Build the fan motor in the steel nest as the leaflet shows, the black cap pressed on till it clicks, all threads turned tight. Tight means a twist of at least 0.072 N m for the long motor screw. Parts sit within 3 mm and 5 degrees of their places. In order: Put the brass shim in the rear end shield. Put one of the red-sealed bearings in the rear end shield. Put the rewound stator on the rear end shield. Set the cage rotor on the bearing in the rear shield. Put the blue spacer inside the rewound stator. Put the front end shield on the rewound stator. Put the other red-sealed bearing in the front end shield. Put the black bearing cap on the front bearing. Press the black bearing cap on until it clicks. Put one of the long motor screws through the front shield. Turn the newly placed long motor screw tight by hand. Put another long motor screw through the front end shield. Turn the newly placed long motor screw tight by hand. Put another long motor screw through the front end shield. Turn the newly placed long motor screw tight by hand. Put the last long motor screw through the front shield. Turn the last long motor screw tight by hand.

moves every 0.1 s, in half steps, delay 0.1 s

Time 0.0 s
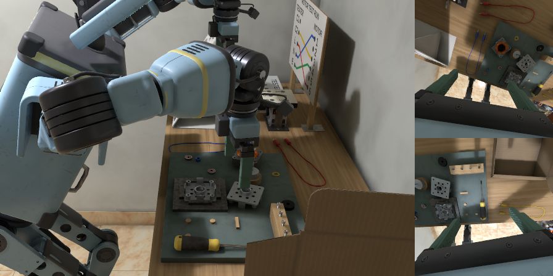C529 R518625442499600500518500402110e457573396 L515609555499600499519500402110e470571615

hold
E508498
E529493
E560485
E592477
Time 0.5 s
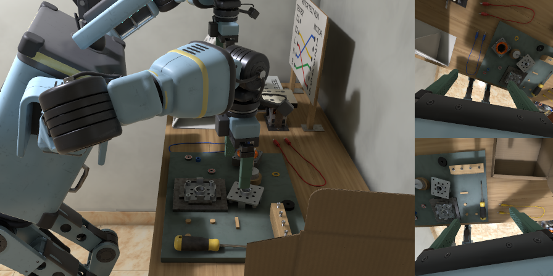C529 R518625442499600500518500402110e457573396 L515609555500600499519499402110e470571615

E620470
E640466
E649463
E647464
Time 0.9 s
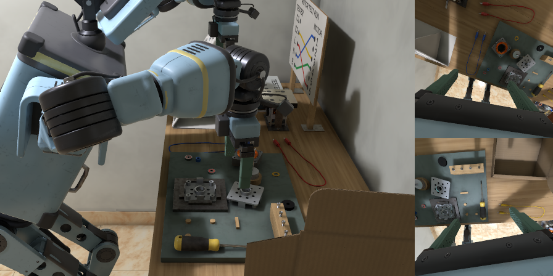C529 R518625442499600500518500402110e457573396 L515609555500600499518499402110e470571615

E634467
E612472
E582480
E547488
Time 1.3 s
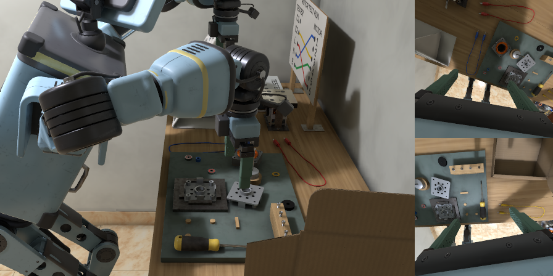C529 R518625442499600500518500402110e457573396 L515609555500600499518499402110e470571615

hold
hold
hold
hold
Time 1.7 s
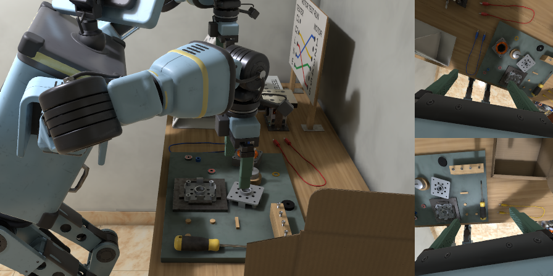C529 R518625442499600500518500402110e457573396 L515609555500600499518499402110e470571615

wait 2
R500498500 L500498500
R500486500e496486502 L499486498e514516502
R500468500e493464504 L497466499499500498500e525522501
R498454501501500497500e491452505 L498454501e523512497
R498448501e491448505 L500448500e517498489
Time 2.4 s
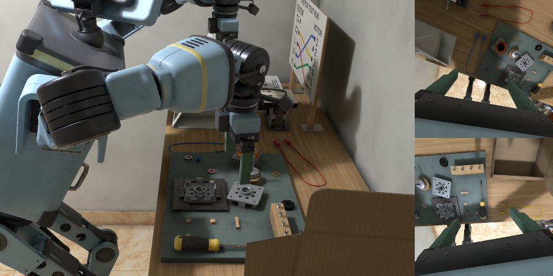C529 R518620442500600500518500402110e456566397 L514603555500600499518499402110e473574614

R499452498e495448507 L499452498502500499500e511490487
R500460500e496450506 L500460500e508486489
R500472500e500454504 L503472501e505490493
R503486501499500503500e505462504 L504486500499500503500e506498495
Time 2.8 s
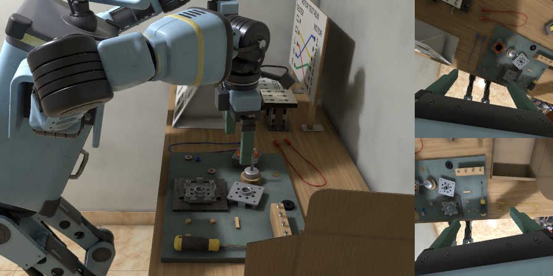C529 R518610442501600500518500402110e455555398 L514593554501600500518500402110e475572612

R503500501 L503502501e505508497
L503508501
hold
R499498498 L497496499
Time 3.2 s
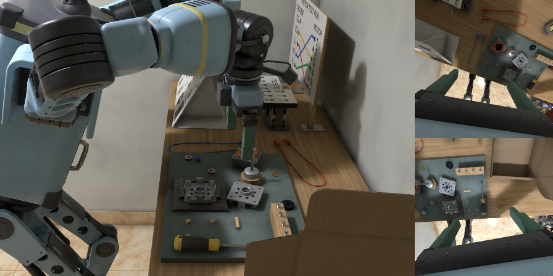C529 R518609442499600500518500402110e456553398 L515593555499600499518500402110e476573612

hold
B499502500
B498507500
B496514500
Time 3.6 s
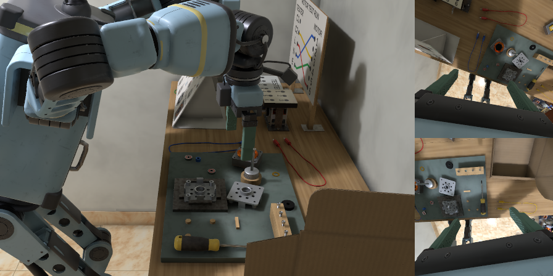C529 R518610442499600500518500402110e455553399 L515593555500600500518500402110e475573613

B493522500
R496496506 B491527500
B491530500
B491532500
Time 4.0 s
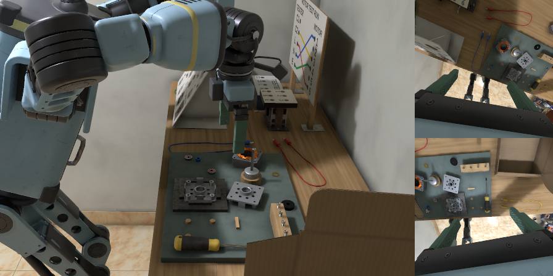C529 R512609454500600500518500402110e449553409 L508593566500600500518500402110e470573623

B490532500
B491530500
B492525500
B494520500
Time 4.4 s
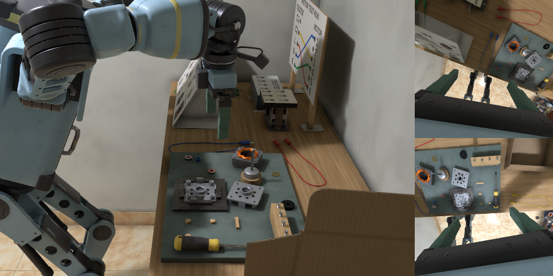C529 R506609465500600500518500402110e443553422 L503593577500600499518500402110e463573635

B496512500
B498505499
hold
hold
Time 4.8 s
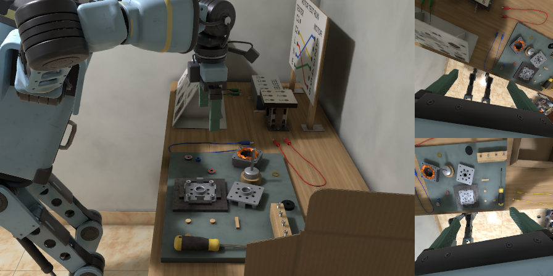C529 R504609469500600500518500402110e441553425 L500593581500600499518500402110e462573638

hold
hold
hold
hold
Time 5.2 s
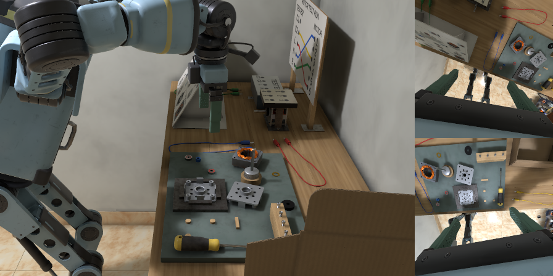C529 R504609469499600500518500402110e441553424 L501593581500600500518500402110e462573638

hold
E495501
E479503
E452506
E422510
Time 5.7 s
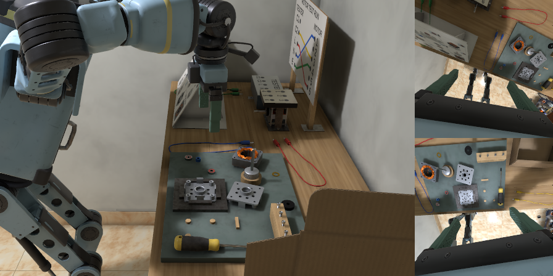C529 R504609469500600500518500402110e441553424 L500593581500600500518500402110e462573638

E392514
E368518
E350520
E340521
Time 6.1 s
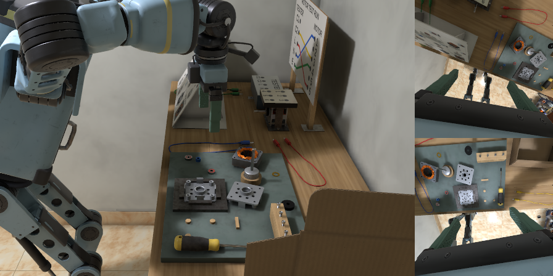C529 R504609469500600500518500402110e441553424 L501593581500600500518500402110e462573638

E338522
E345521
E359519
E382516
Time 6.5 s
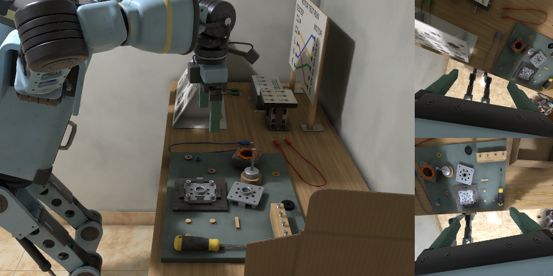C529 R504609468500600500518500402110e441553424 L501593581500600500518500402110e462573638

E410512
E442507
hold
hold
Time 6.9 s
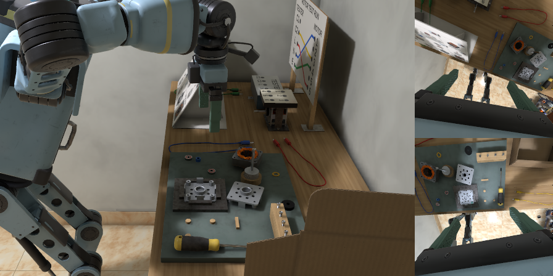C529 R504609468500600500518500402110e441553424 L501593581500600500518500402110e462573638

hold
hold
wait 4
R501500497
R499498494502504499500
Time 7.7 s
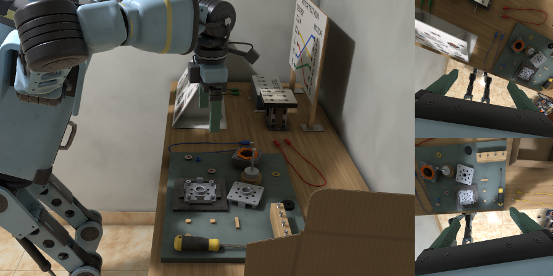C529 R504609468500600500518500402110e441553424 L501593581500600500518500402110e462573638

R498498489503506498500
R498498485503506498500
R496498481503508498500
R496498477505510497500
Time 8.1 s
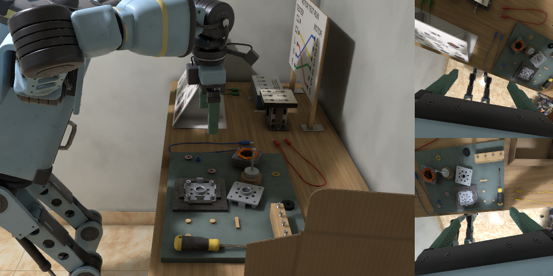C529 R503609465501600502513502401110e439556421 L501593581500600500518500402110e462573638

R495500475505512497500
R494500474505514497500
R494502474508514498500
R494504474510514497500
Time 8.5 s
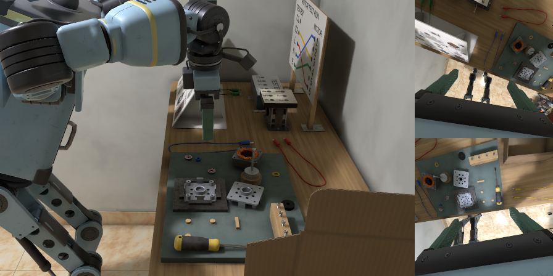C529 R502609460504600507503507400110e434562416 L500593581500600500518500402110e462573638

R495506475510514497500e479538475
R492510479512516497500e480542477
R494512482512516497500
R496516486513514499500
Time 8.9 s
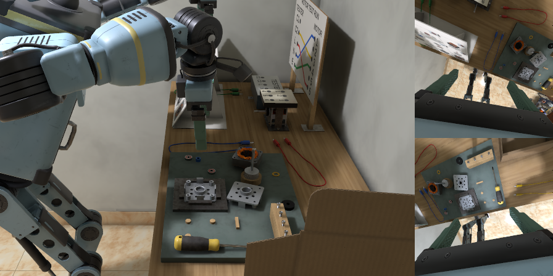C529 R501611455508598516492516402110e430572411 L500593581500600500518500402110e462573638

R498516492515512498500
R500518500515512498500
R502520508516510500500
R506520515516508500500
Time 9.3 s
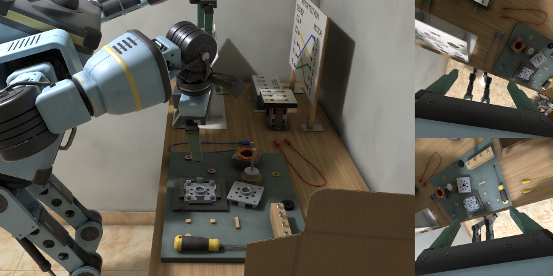C529 R501615455511595528483529406110e430586407 L500593581500600500518500402110e462573638

R510520524516506500500e522564498
R514516536514504501500e530564503
R515514545514500501500e539564512
R519508552513498499500e545558517
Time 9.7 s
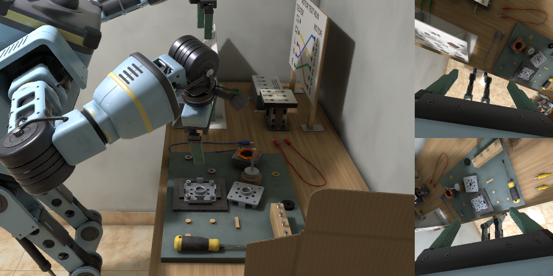C529 R504618462511592537481539410110e436601408 L500592581500600500518500402110e462572638

R518510559512496500500e551552523
R519502563509492499500e556540528
R517498569507490500500e558528531
R515496568505488501500e556516532
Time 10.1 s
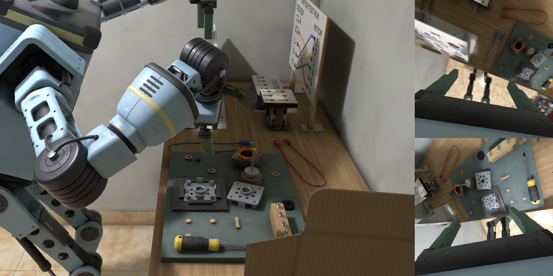C529 R508619478508589545487545412110e448610414 L501593581500600500518500402110e462573638

R513496569504484502500e553504531
R511498566502482503500e551494531
R509496562499482503500e549486532
R507496559497484502500e543480530
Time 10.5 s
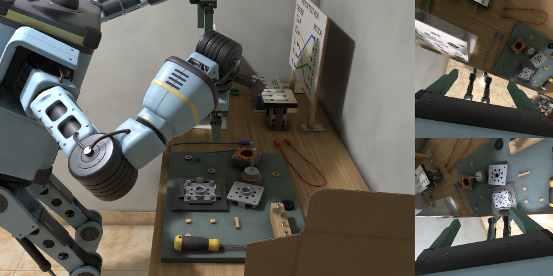C529 R510618492500589545497545411110e460609421 L501593581500600500518500402110e462573638

R506496554497484502500e541474529
R504494551494484501500e538468529
R504496546491484501500e535464528
R503494540490486499500e531460528
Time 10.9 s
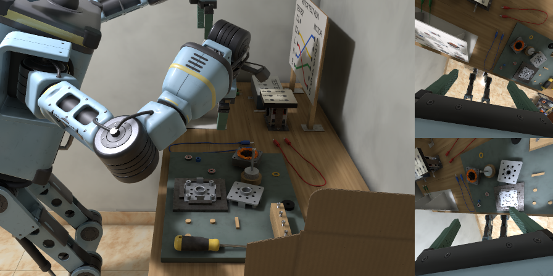C529 R511617502495591541507541409110e469602428 L501593581500600500518500402110e462573638

R502494536488488500500e528460528
R502492531487490498500e526456529
R504494526487490498500e520454526
R505490520487492498500e514448524
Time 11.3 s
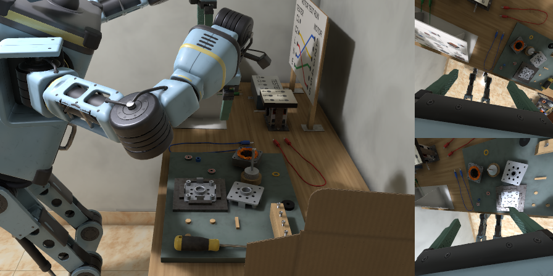C529 R512616509492595530516531406110e474593434 L501593581500600500518500402110e462573638

R506490518485494497500e511448523
R505494513485496497500e513454525
R507492508486496496500e507456519
R506490503486498496500e504458519 Le499500498
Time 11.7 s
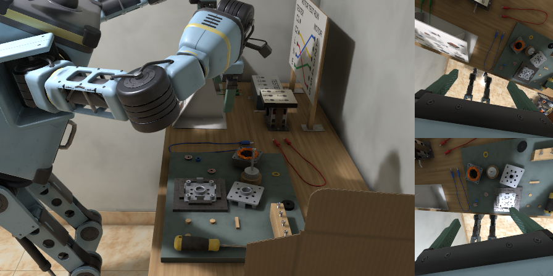C529 R514614512493598519519520404110e477583439 L501593581500600500518500402110e462573638

R507486500485498495500e498454517
R508492498486500496500e497458515
R507490496488500495500e495464512
R507486496490500494500e495466512
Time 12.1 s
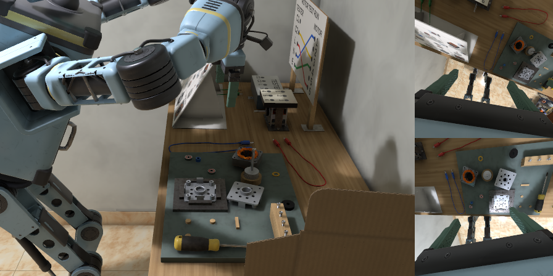C529 R515611511497600509520509402110e476573443 L501593581500600500518500402110e462573638

R508492493489502497500e497474511
R508488493491502496500e496476509
R505492492494502497500e495478508
R503496494495502499500e494480506
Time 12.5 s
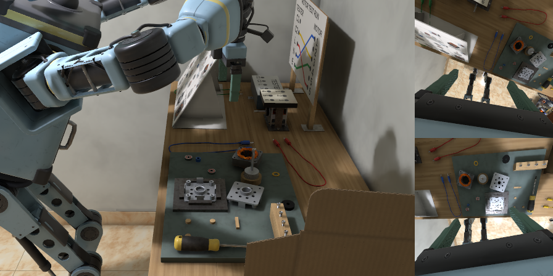C529 R517610509499600502518503402110e475568445 L501593581500600500518500402110e462573638

R504492495495502499500e494480506
R502496496496500498500
R502498499
hold
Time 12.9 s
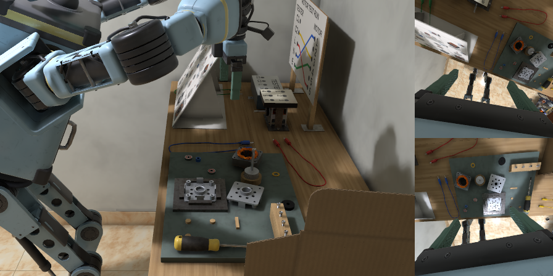C529 R517609509500600500518500402110e475565445 L501593581500600500518500402110e462573638

hold
R512518505500502500460
R527540510500502500460
R543564514498502501460
R553580520500504500460
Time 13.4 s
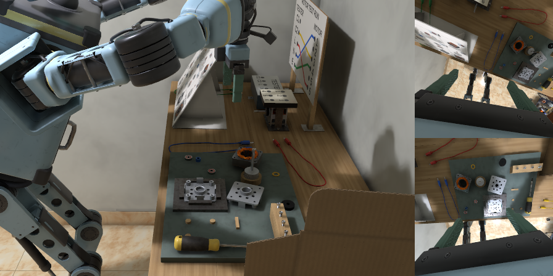C529 R521614510500600500517500401082e478569449 L500593581500600500518500402110e462573638

R556588520500504500461e529530534
R556588520
R553586520499502498500
R553590520502504499500
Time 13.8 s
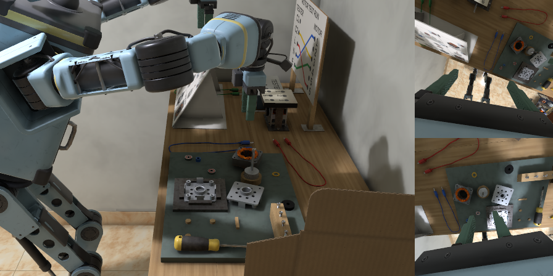C529 R533633515499600500515500401036e485577457 L500593581500600500518500402110e462573638

R552592518502504499500
R550592517e527546549
R548592518499502498500e522544552
R548592518499504498500
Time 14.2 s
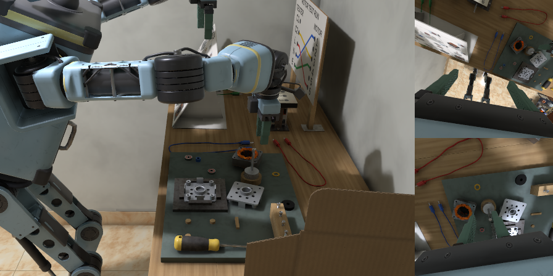C529 R545653519499600500513500401036e491587468 L501593581500600500518500402110e462573638

R544586516
R539574514502502499500
R528552512
R517534506
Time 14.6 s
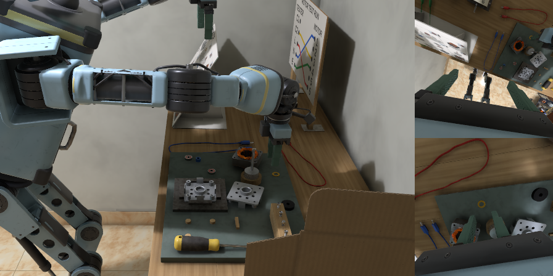C529 R554671522499600500511500401036e493599479 L501593581500600500518500402110e462573638

R508516502499502498500
hold
R500500500500500500500
hold
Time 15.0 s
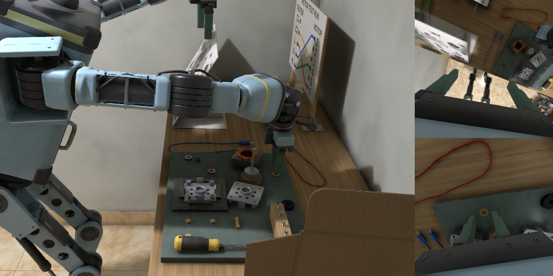C529 R555674523500600500510500401036e493601481 L500593581500600500518500402110e462573638

hold
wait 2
R502516499
R503530501
R503532501
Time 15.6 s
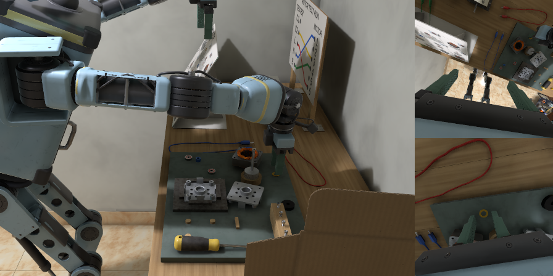C529 R555678522500600500510500401036e493603482 L500593581500600500518500402110e462573638

R503524501
R500514500
hold
hold
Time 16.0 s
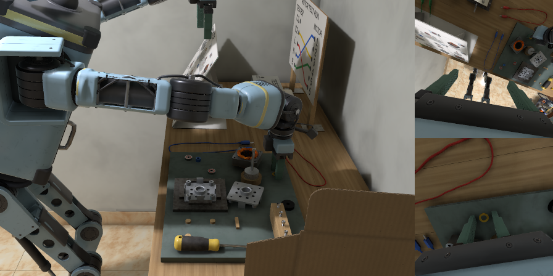C529 R556680523500600499510499401036e493605483 L500593581500600500518500402110e462573638

R500506500
R500504500500500500483
R500502500
R499502498
hold
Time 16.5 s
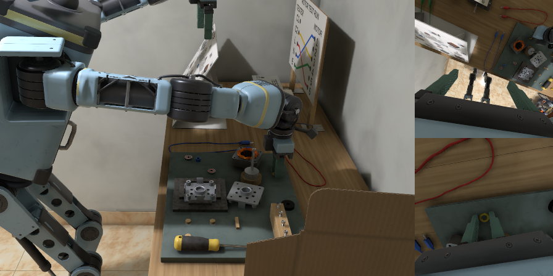C529 R556680523500600499510499401021e493605483 L500593581500600500518500402110e462573638

hold
hold
R496478498e501480490
R490452494e499460475
